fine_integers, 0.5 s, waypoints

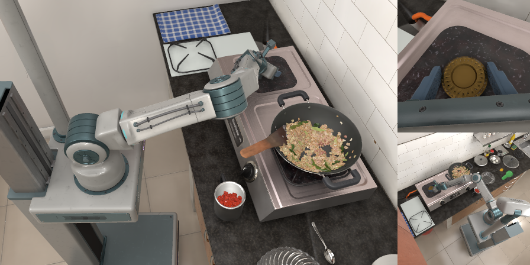R 639 484 122, 49 57 -65, 74 -67 -3, 69. Base. Camera 353 -588 1100, 0 61 -79, 100 -1 -1
63882,48357,12203,-23583,-10162,-10543,6904,0,0,0

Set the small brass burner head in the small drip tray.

63791,48450,11874,-23644,-10451,-11075,6429,-10,0,2
